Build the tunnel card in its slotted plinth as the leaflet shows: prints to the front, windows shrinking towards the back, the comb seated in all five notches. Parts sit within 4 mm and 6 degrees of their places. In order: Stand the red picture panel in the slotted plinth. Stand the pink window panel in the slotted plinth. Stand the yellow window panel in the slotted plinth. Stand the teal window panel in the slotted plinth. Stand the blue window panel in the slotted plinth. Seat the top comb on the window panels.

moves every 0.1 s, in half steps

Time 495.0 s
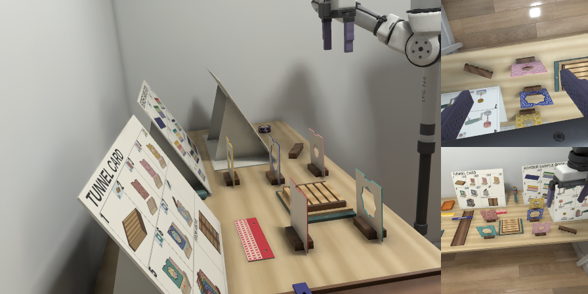C517 R569530544500600500522500402110e584497629

hold
B502503500
B506511500
B510521500
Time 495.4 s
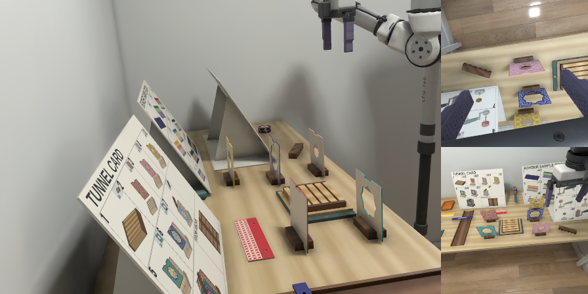C517 R569530541500600500522500402110e584497627

B514527500
B515528500
B513524500
B508516500
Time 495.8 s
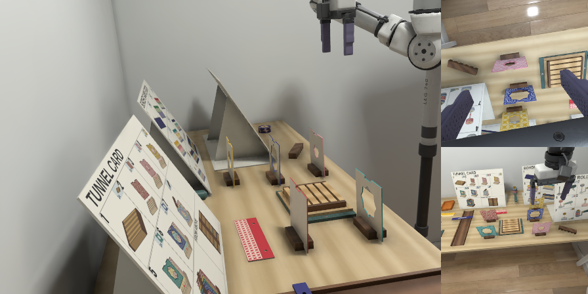C517 R565530528500600500522500402110e580497615

hold
hold
hold
hold
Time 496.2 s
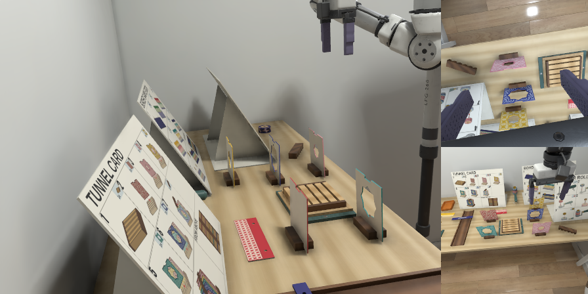C517 R565530528500600500522500402110e580497613

hold
hold
hold
R493498484500508500460
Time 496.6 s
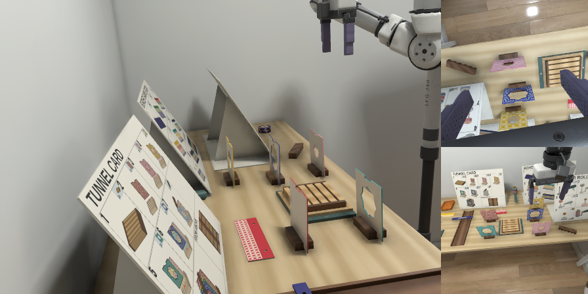C517 R565530528500600500521500402110e580497613

R484498463500518500460
R476504442500526500460e467486449
R470512427500534500500e453496434
R465518420499538502460e445510427
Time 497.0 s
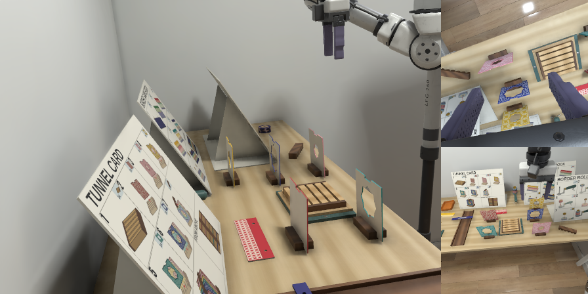C517 R559531515500600501499501400074e573494603

R465522417499538502460e449512424
R466524418500536500469e461502427
R465522420499538502500e464508426
R465522420497538501500e462520425
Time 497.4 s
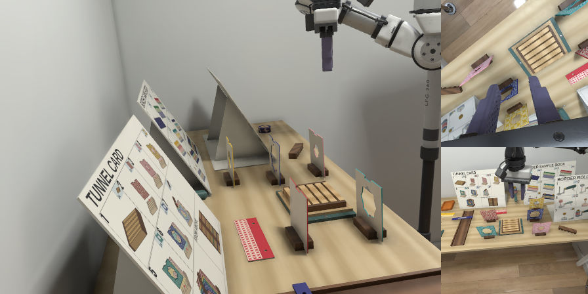C517 R552536497500600501471501404036e564496587

R466526418497538501500e470514425
R466526418499538502500
R465526420499538502500
R465526420499538502500
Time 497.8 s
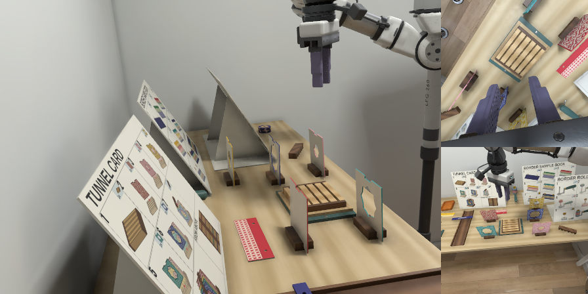C517 R545542480500600501446501416036e559498570

R464526419499538502500
R464524419497538501500
R464526419497538501500
R465526420499538502500
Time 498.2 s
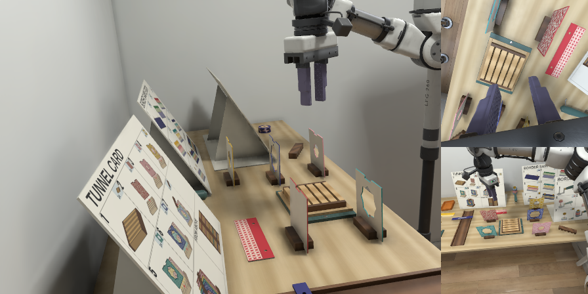C517 R537548463500600500424500435036e557500552

R466526418499538502500
R465528420500538500500
R464534422500538500500
R467542425497538501500
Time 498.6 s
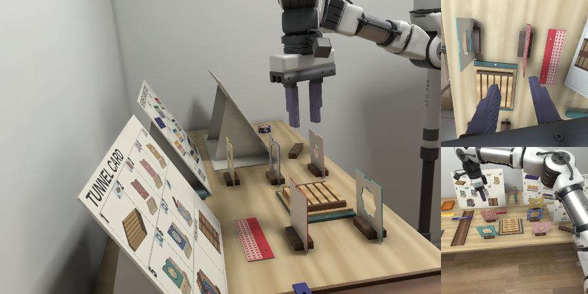C517 R530554445501600501409501459036e559505532

R472550433497536501500
R476556449499534502500
R484556463499530502500
R490548481499522502500
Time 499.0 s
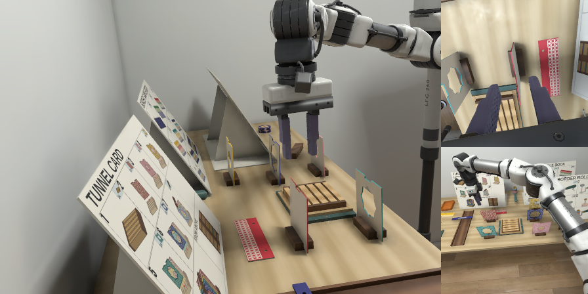C517 R526566436500600500402500481036e561513519

R495532493499514502500
R498516499
hold
hold
R500500500
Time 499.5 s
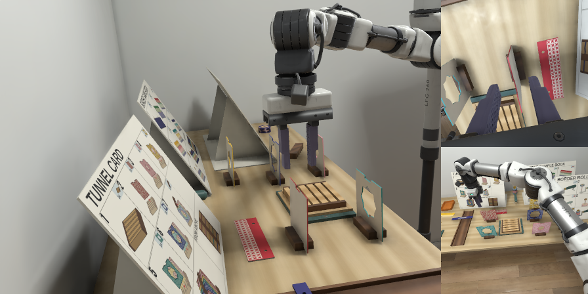C517 R525569435500600500401500485036e561515518

R500504500500500500490
R501524505
R502546513
R499566513
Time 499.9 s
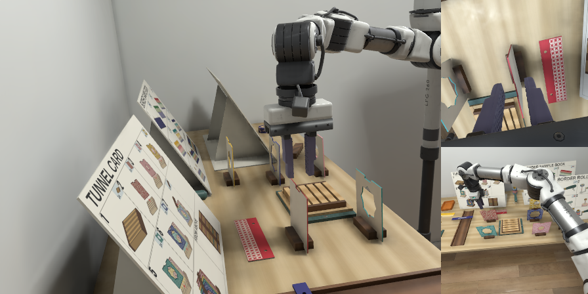C517 R525576437499600500401499486026e559516521

R499574509
R500562504
R501540503
R500518500
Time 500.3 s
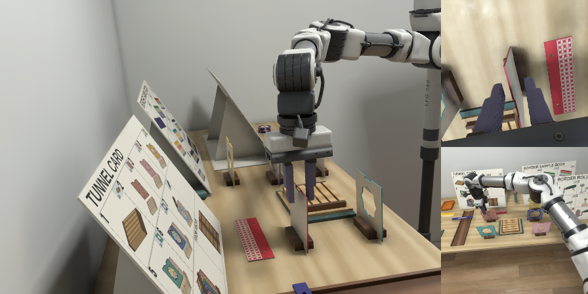C517 R525587438500600500401500485026e557522522

hold
hold
R500500500
R500500500501500498474
hold
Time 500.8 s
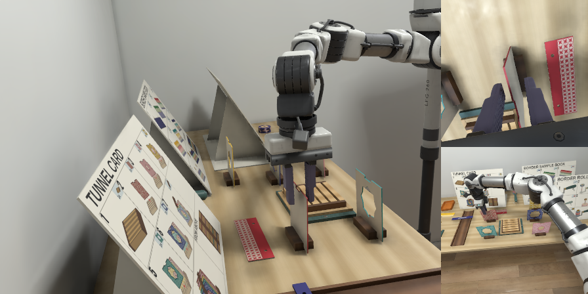C517 R525588438500600501401500485026e558523522

hold
hold
hold
hold
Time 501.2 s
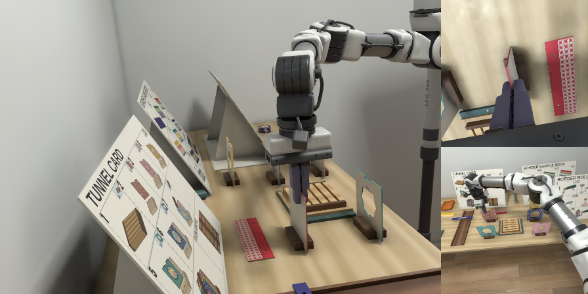C517 R525588438500600501401500485002e558523522

hold
hold
R500496500
R500476500
R500454504
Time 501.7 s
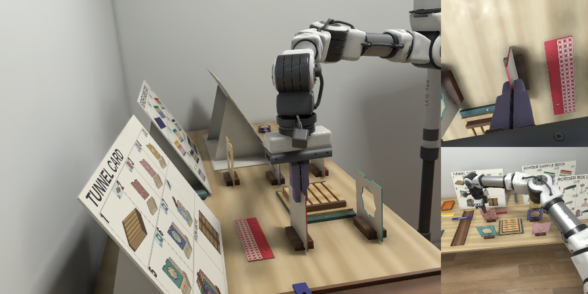C517 R525586438500600501401500486001e558522522

R504432525
R506424550503500499500
R508440578504500500500
R512468599504500500500
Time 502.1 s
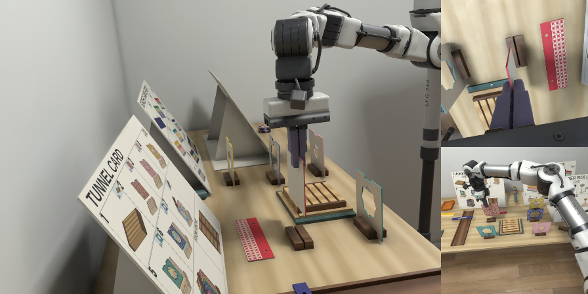C517 R527571447500600502401500485001e556513532

R514490612504500500500
R512504611504500500500
R511520597505500499500
R510532575
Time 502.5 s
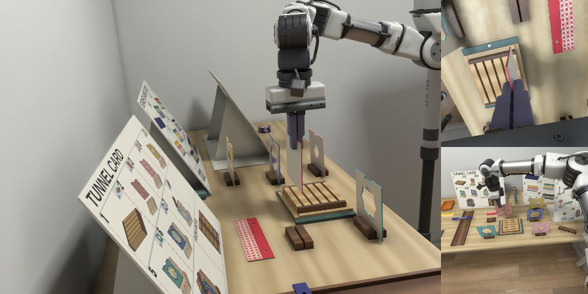C517 R529572470499600504401500485001e554508555

R506536542503502499500
R502532517
R501520503
hold
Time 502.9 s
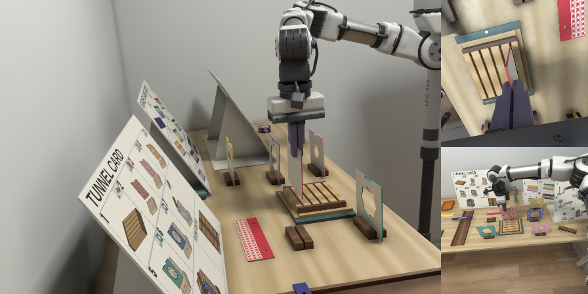C517 R530578476499600506401500486001e553509560

hold
hold
R501502498
R501508498
R500512500498498499500
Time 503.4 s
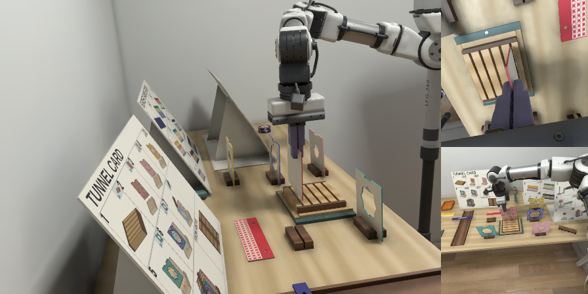C517 R530579475499600506401500486001e553510559

R500512500
R500510500
R499508497
R500508493
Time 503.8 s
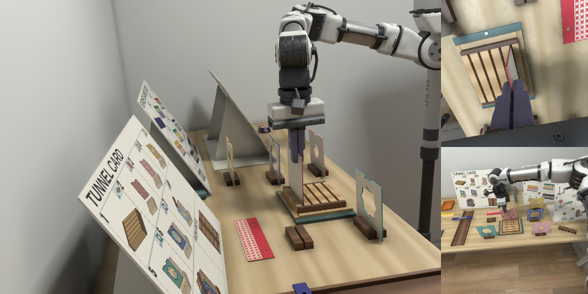C517 R530581475500600505401500485001e553511560

R500506496498502499500
R502506501496502500500
R500508504493500500500
R499508506494498499500
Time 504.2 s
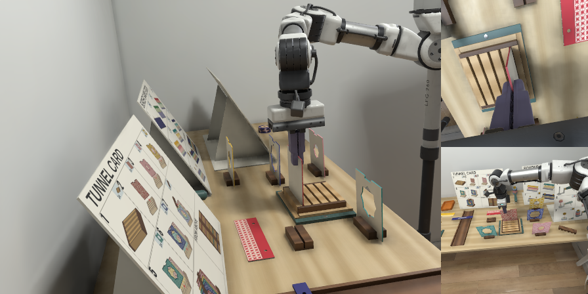C517 R530583475499600502401500486001e552512561

R499508506494500499500
R500508504
R501508503498500499500
hold
